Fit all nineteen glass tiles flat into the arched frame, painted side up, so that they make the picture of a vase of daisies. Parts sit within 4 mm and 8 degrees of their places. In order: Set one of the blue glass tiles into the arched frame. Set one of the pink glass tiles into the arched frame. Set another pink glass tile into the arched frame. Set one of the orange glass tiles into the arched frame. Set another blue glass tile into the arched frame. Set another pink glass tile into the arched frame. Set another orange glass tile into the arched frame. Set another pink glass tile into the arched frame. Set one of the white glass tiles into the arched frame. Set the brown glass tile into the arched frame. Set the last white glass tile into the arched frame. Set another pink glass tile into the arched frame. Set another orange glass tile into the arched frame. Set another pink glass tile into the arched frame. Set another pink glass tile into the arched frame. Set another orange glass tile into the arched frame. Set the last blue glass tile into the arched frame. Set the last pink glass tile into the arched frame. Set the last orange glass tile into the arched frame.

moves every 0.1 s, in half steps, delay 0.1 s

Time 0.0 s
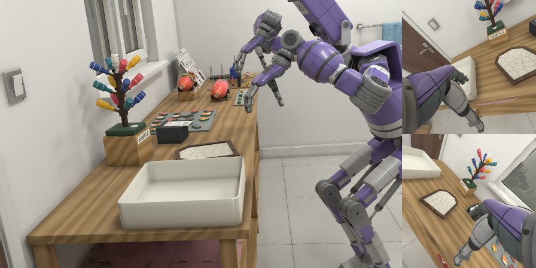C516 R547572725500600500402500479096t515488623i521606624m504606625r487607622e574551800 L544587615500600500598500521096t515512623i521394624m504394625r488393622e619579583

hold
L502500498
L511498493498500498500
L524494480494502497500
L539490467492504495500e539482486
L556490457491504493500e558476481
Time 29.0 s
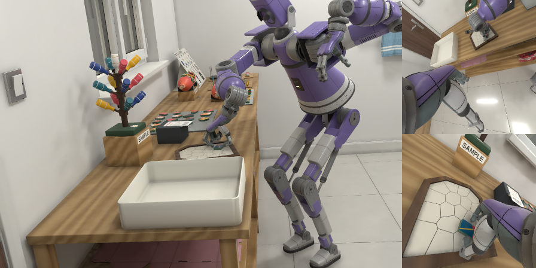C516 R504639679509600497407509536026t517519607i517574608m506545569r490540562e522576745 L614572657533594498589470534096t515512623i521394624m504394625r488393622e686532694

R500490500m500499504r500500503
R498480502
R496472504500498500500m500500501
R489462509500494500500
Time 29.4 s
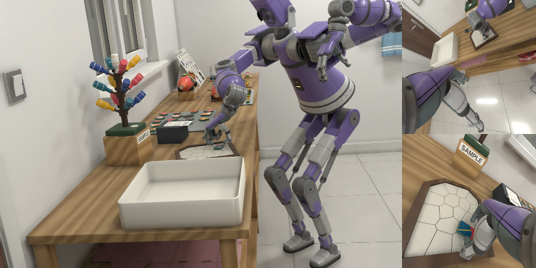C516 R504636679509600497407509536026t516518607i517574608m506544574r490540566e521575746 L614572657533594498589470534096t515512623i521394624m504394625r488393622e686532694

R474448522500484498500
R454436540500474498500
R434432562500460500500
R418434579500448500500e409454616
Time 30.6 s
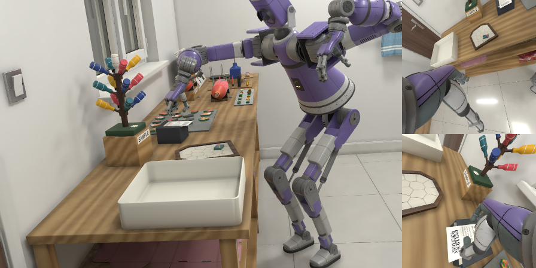C516 R463613732507600506425509434026t516518607i517574608m506544574r490540566e491561816 L614572657533595498589470534096t515512623i521394624m504394625r488393622e686533694

R450502628500436498500
R456506632500436500500
R462514633500436500500
R467520636500436500500
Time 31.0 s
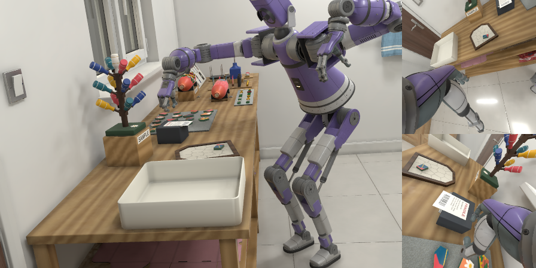C516 R453614760504600509464509407026t516518607i517574608m506544574r490540566e497561838 L614572657533594498589470534096t515512623i521394624m504394625r488393622e686532694

R474526634500438500500
R480534631502440500500
R486542627502442500500e513508515
R490548626500444500500e505506507
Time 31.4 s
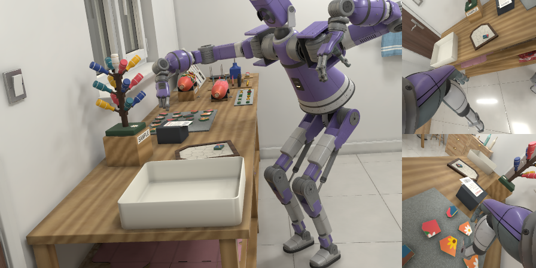C516 R447621789500600510508509401026t516518607i517574608m506544574r490540566e503564848 L614572657533594498589470534096t515512623i521394624m504394625r488393622e686532694

R494550608500454502500
R496552588502462502500
R498542560502474500500
R500532538502482500500
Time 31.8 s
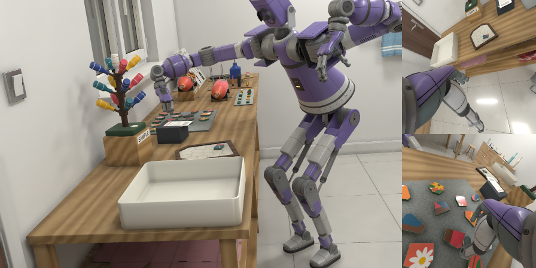C516 R446631811496600508538509408026t516518607i517574608m506544574r490540566e503567848 L614572657533594498589470534096t515512623i521394624m504394625r488393622e686533694

R501522516
R499520506
hold
hold
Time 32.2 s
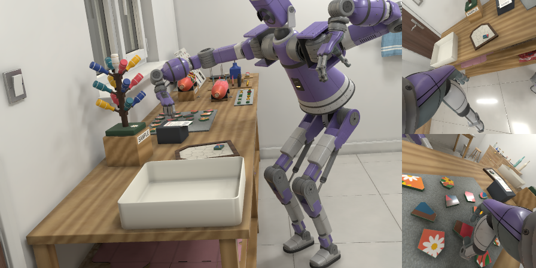C516 R446636814496600508543509410026t516518607i517574608m506544574r490540566e503569847 L614572657533594498589470534096t515512623i521394624m504394625r488393622e686533694

R500500498
hold
R500502500
R506510503500498500500
R510520503
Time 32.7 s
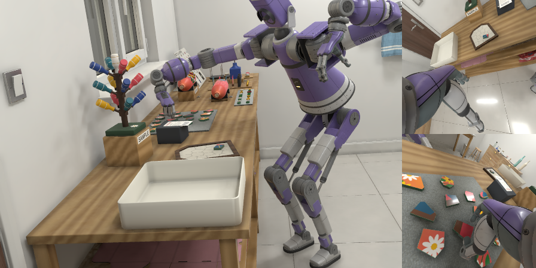C516 R446636814496600509543510410026t516518607i517574608m506544574r490540566e503569847 L614572657533594498589470534096t515512623i521394624m504394625r488393622e686533694

R508522503
R502516500
R500510500
hold
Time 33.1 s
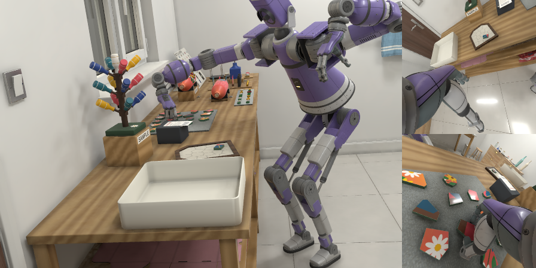C516 R448640814496600509544510411026t516518607i517574608m506544574r490540566e503570847 L614572657533594498589470534096t515512623i521394624m504394625r488393622e686533694

hold
hold
Rt500505500i500495500
R500498500
Ri500495500
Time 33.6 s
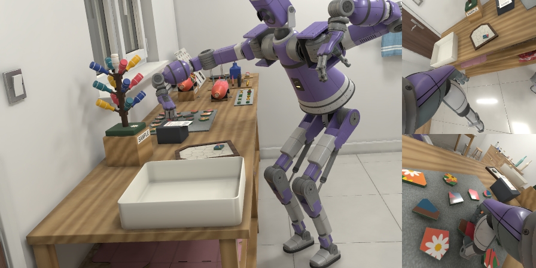C516 R448641815496600509544510411022t516521607i517572608m506544574r490540566e503571847 L614572657533594498589470534096t515512623i521394624m504394625r488393622e686533694

Ri500495500
Rt500498499i500499499
Rt500501498i501496498m500500499r500500498
Rt500506498i501494497m500500497r500500497
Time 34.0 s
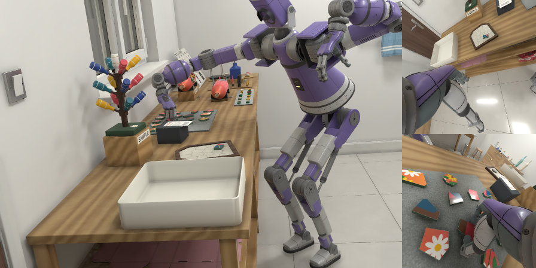C516 R448640815496600509544510411020t516521607i517569608m506544574r490540566e503571847 L614572657533594498589470534096t515512623i521394624m504394625r488393622e686533694

Rt501508498i501493497
Rt501509498i502491497m500500497r500500497
Rt501509497i502490497m500500497r500500497
R500496500m500500497
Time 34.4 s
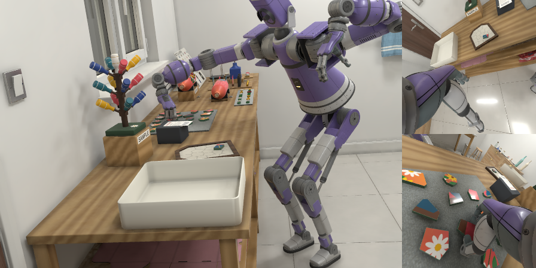C516 R448640815496600509544510411019t517522607i518569608m506544570r490540562e503571847 L614572657533594498589470534096t515512623i521394624m504394625r488393622e686533694

R500486500m500500497r500501497
R500474496t500509497i501489496m500500497
R505466490m500500497r500501497
R511458471500502500500m500500497
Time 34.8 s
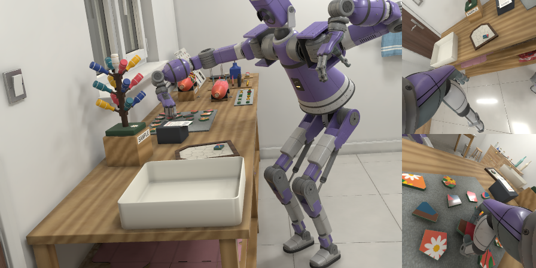C516 R448637814496600509544510411019t517522607i517569608m506544566r490541559e503570848 L614572657533594498589470534096t515512623i521394624m504394625r488393622e686533694

R519450446500504498500
R529446420500508498500m500501498r500501498
R540444397500510500500e501478506
R547448382498510500500e494480495
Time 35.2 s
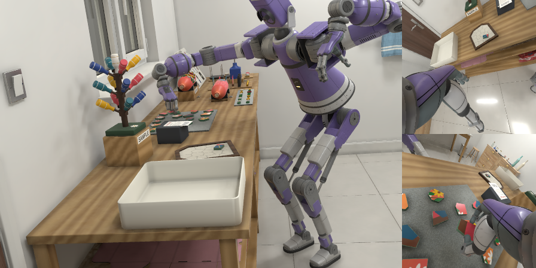C516 R453626801496599509540510409019t517522607i517569608m506544563r490542556e505566850 L614572657533594498589470534096t515512623i521394624m504394625r488393622e686532694

R550456376498512500500e489488485
R550466372498512500500e481498470
R548472372500512498500e474498457
R548476372500512498500e469500445
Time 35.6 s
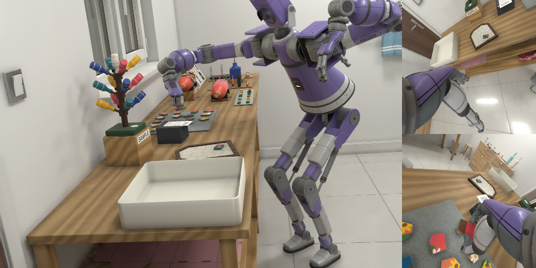C516 R463617774497600509532510406020t517522607i517569608m506545563r490542556e502563847 L614572657533594498589470534096t515512623i521394624m504394625r488393622e686532694

R550482372498512500500e469498439
R550488372498512500500e470498431
R550492370498512500500e470502417
R550496370498512500500e472502407
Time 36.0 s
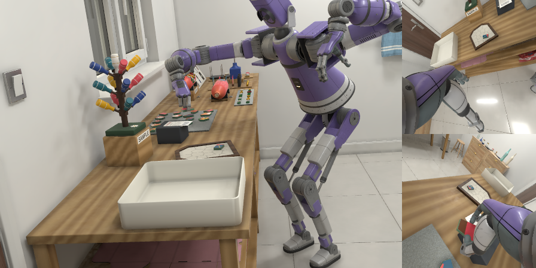C516 R473614746498599510524510403020t517522607i517569608m506545563r490542556e495563834 L614572657533594498589470534096t515512623i521394624m504394625r488393622e686532694

R552500370500512500500e477496399
R550506372500512500500e485500398
R550510370498512500500e492502389
R548514370498512500500e501500382
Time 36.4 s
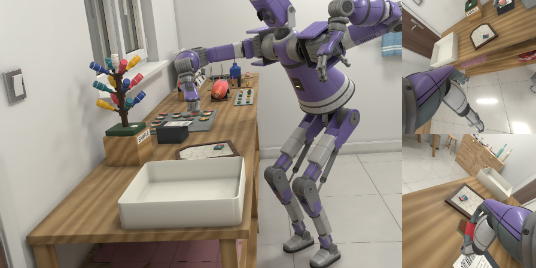C516 R484614718499599510516510402020t517522607i517569608m506545563r490542556e490563812 L614572657533594498589470534096t515512623i521394624m504394625r488393622e686532694

R548518370498514502500
R548524374498512502500
R550532372500512500500
R548538374500512500500e548514376
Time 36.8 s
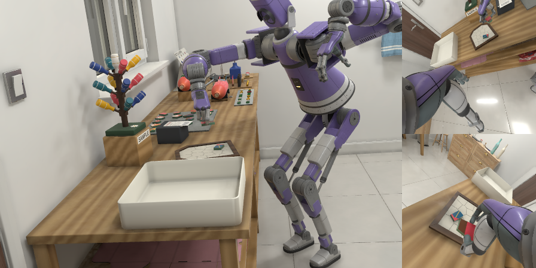C516 R495619690500600510507510401020t517522607i517569608m506545563r490542556e493564787 L614572657533594498589470534096t515512623i521394624m504394625r488393622e686532694

R546544376498512502500
R541548387498512502500
R535550407498510502500
R525542430498506502500
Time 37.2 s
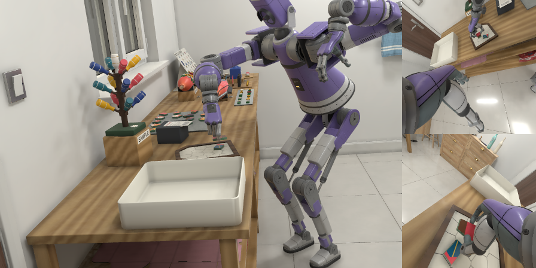C516 R505628665501599510498510401020t517522607i517569608m506545563r490542556e505568760 L614572657533594498589470534096t515512623i521394624m504394625r488393622e686533694

R517530451500504500500
R509522471500504500500
R501518488
R498516498
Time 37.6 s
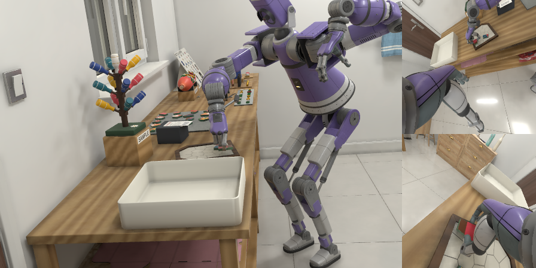C516 R508634655501600510495510401020t517522607i517569608m506545563r490542556e518573747 L614572657533594498589470534096t515512623i521394624m504394625r488393622e686533694

hold
hold
hold
R500502500
R502506500
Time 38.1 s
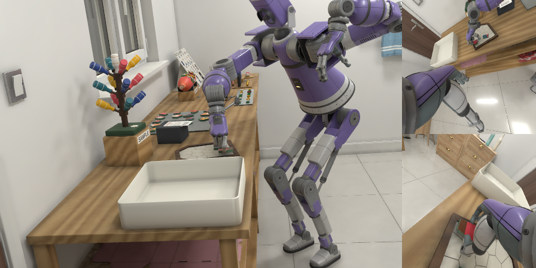C516 R508636655501600510495510401020t517522607i517569608m506545563r490542556e519574747 L614572657533594498589470534096t515512623i521394624m504394625r488393622e686533694

R502508500
R500508502
R500506502
R498506502
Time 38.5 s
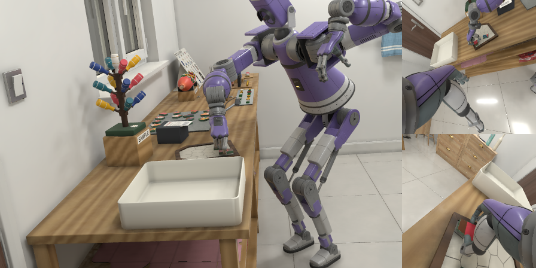C516 R508637655501600510495510401020t517522607i517569608m506545563r490542556e519574747 L614572657533594498589470534096t515512623i521394624m504394625r488393622e686533694

hold
R500504500
R502504500
R502504498
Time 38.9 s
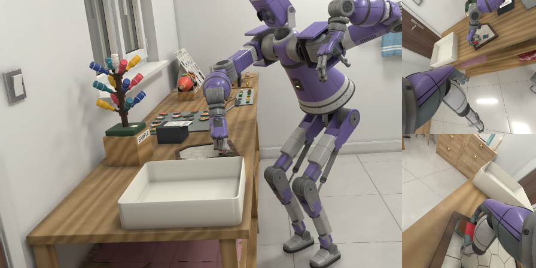C516 R508638655501600510495510401020t517522607i517569608m506545563r490542556e520575747 L614572657533594498589470534096t515512623i521394624m504394625r488393622e686533694

hold
hold
R500500500
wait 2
R502500500t499509497i502489495r500501500
hold
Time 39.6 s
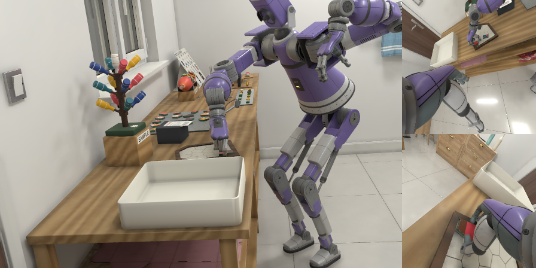C516 R508639655501600510495510401020t517522607i517569608m506545563r490542556e520575746 L614572657533594498589470534096t515512623i521394624m504394625r488393622e686533694

hold
hold
Rt500505498i501494498
R500498500t501500500i500499500
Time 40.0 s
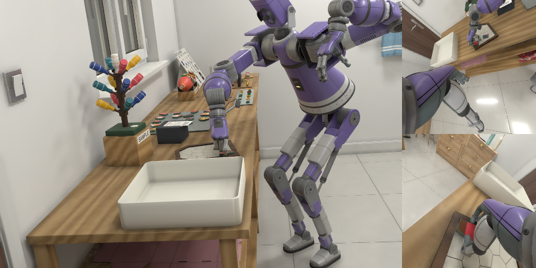C516 R509639655501600510495510401019t516522608i517569608m506545563r490543556e520575747 L614572657533594498589470534096t515512623i521394624m504394625r488393622e686533694

Rt500499500i500501500
Rt500498500i500502500
Rt499497500i499503500
Rt500500499m500499505r500498504
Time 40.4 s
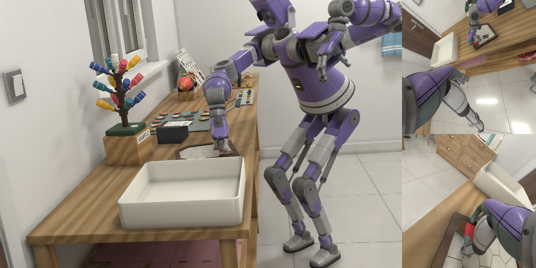C516 R509638655501600510495510401022t517521608i517570609m506545563r490543556e520575747 L614572657533594498589470534096t515512623i521394624m504394625r488393622e686533694

Ri500502499m500500506r500499505
Ri500501499m500500506r500499505
R500496500m500500506r500499506
R500486500m500499505
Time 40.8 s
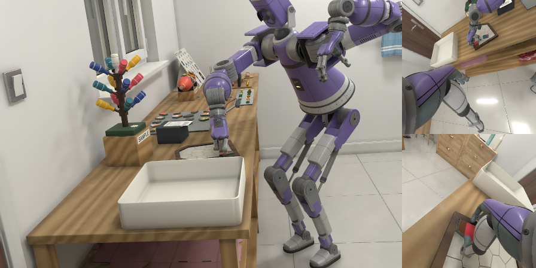C516 R509638655501600510495510401022t517521607i517572608m506544569r490542561e520575747 L614572657533594498589470534096t515512623i521394624m504394625r488393622e686533694

R498476504r500499504
R493470507m500500502e481476512
R482462520500502500500e466472525
R466450539500504500500
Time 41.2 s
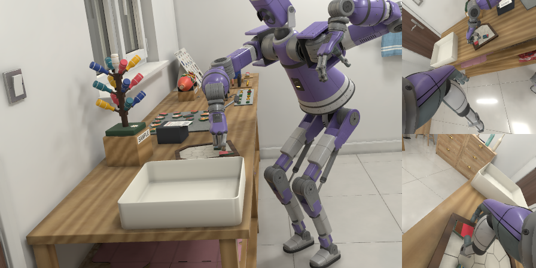C516 R508633656501600510495510401022t517521607i517573608m506543574r490541566e517572748 L614572657533594498589470534096t515512623i521394624m504394625r488393622e686533694

R448446561500506500500
R430446580500508500500
R419450593500508500500e433470592
R415456597500508498500e443472593
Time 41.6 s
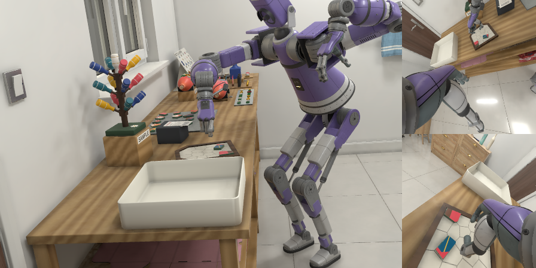C516 R495621671500600509490509401022t517521607i517573608m506544574r490541566e504566762 L614572657533594498589470534096t515512623i521394624m504394625r488393622e686532694

R415466599502510498500e455480592
R415476599502510498500e465488593
R421482591500508500500
R428488582500508500500
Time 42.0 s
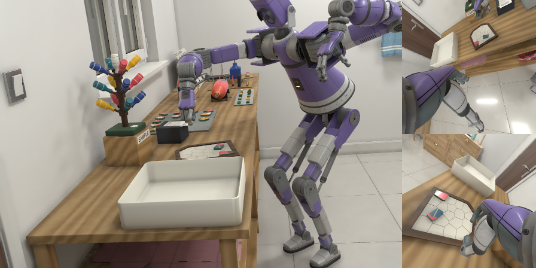C516 R477615692502600509483509402022t517521607i517573608m506544574r490541566e494562782 L614572657533594498589470534096t515512623i521394624m504394625r488393622e686532694

R446494563502506500500
R462498545502504500500
R478500526
hold
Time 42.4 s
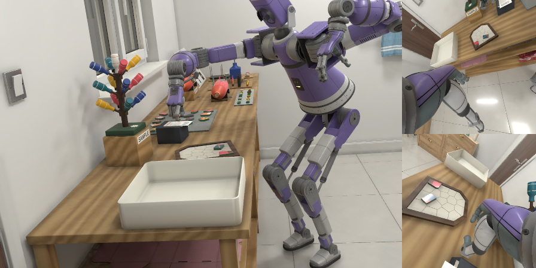C516 R467613704502600509479509403022t517521607i517573608m506544574r490541566e491562794 L614572657533594498589470534096t515512623i521394624m504394625r488393622e686532694

hold
R500500498
hold
B499498496
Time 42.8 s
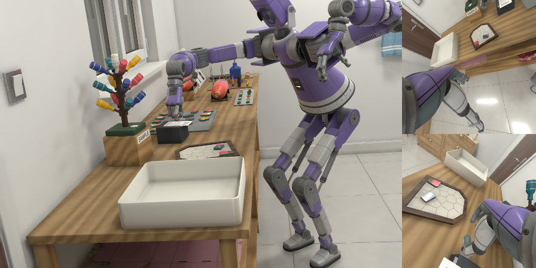C516 R466613705502600509479510403022t517521607i517573608m506544574r490541566e491562795 L614572657533594498589470534096t515512623i521394624m504394625r488393622e686532694

B497494485
B493487469
B490481454
B487476441
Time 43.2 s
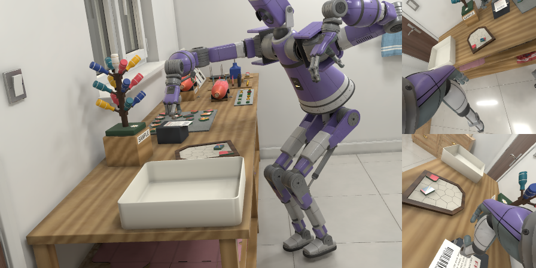C516 R462614718502600510473510404022t517521607i517573608m506544574r490541566e492562803 L607572661533594496591470528096t515512623i521394624m504394625r488393622e683532694

B485473433
B485472430
B485473433
B486476438
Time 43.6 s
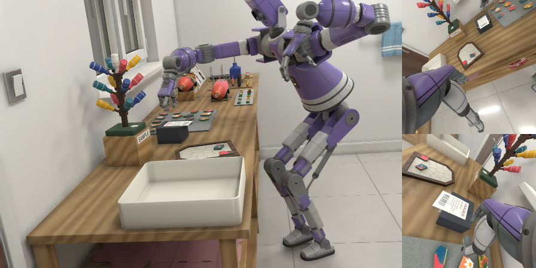C516 R453613762504600509455510411022t517521607i517573608m506544574r490541566e499562838 L584572677531594490595470510096t515512623i521394624m504394625r488393622e666532694

B489480449
B492485462
B496492479
hold
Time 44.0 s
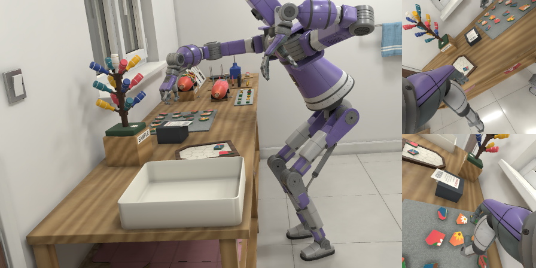C516 R453613794505600508443509419022t517521607i517573608m506544574r490541566e510562865 L571571691530594485595470497096t515512623i521394624m504394625r488393622e652532697

hold
hold
R500500502500502500500
hold
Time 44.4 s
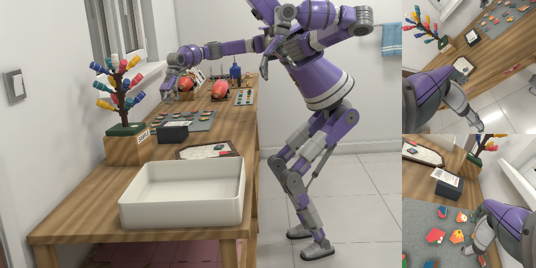C516 R453613793505600508443510419022t517521607i517573608m506544574r490541566e511562867 L570572691529594485595470496096t515512623i521394624m504394625r488393622e651532697

hold
hold
R495500516
R489500535500502500500
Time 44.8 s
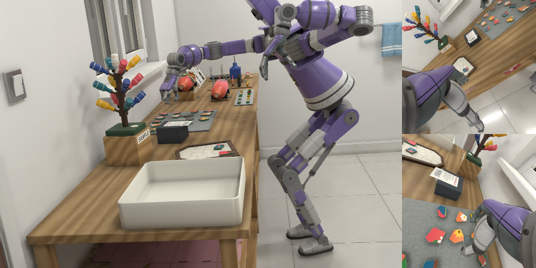C516 R453613794505600508442510419022t517521607i517573608m506544574r490541566e511562867 L570572691529594485595470496096t515512623i521394624m504394625r488393622e651532697

R480504560500506500500
R474506582500506500500
R466510603500508500500
R461516619500508500500e522506548
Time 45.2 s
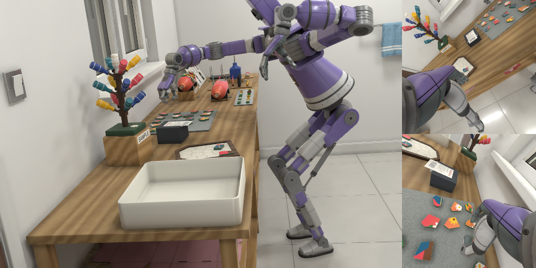C516 R449614806506600508440509421022t517521607i517573608m506544574r490541566e513563873 L570572691529594485595470496096t515512623i521394624m504394625r488393622e651532697

R461524621500508500500e518504540
R461530623500510500500
R461538623500510500500
R461542613500508500500
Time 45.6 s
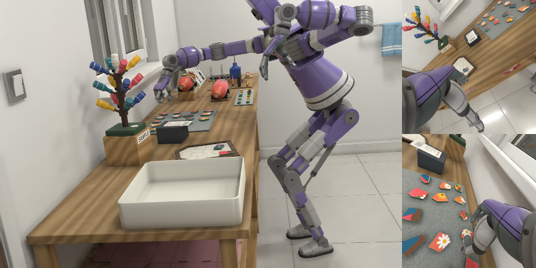C516 R440620835506600507434509426022t517521607i517573608m506544574r490541566e517565882 L570572691529594485595470496096t515512623i521394624m504394625r488393622e651532697

R467548597502508500500
R475552576502506500500
R483548549
R492538523
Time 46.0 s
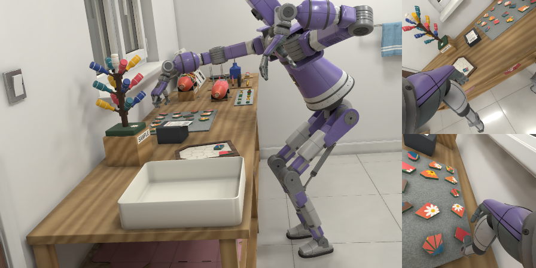C516 R434630854507600507430510429022t517521607i517573608m506544574r490541566e518571881 L570572691529594485595470496096t515512623i521394624m504394625r488393622e651532697

R497528510
R500520502
R500512500500502500500
hold
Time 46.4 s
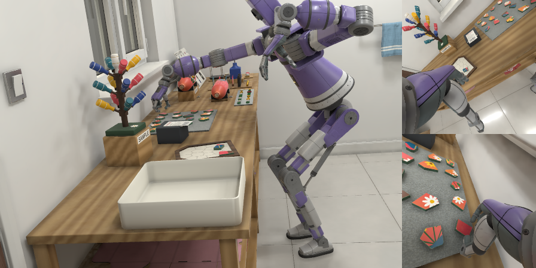C516 R433636856507600507430510429022t517521607i517573608m506544574r490541566e517574878 L570572691529594485595470496096t515512623i521394624m504394625r488393622e651532697

hold
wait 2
R503510494
R505520488
R503522490
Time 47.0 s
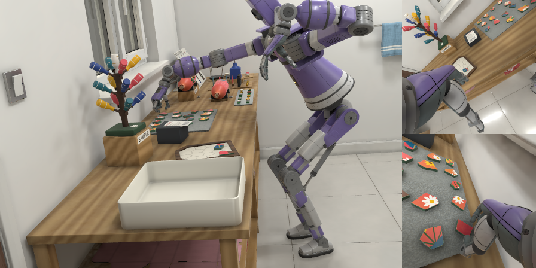C516 R433637856507600507430510430022t517521607i517573608m506544574r490541566e517574878 L570572691529594485595470496096t515512623i521394624m504394625r488393622e651532697

R500516496
R500508498
hold
hold
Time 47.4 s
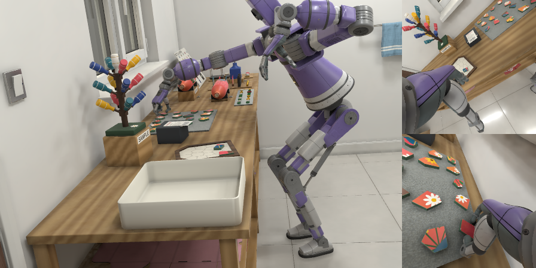C516 R434640855507600507430510430022t517521607i517573608m506544574r490541566e517576877 L570572691529594485595470496096t515512623i521394624m504394625r488393622e651532697

hold
Rt501505500i501495500
R500502500
Ri500495500
Rt500502500i500495500
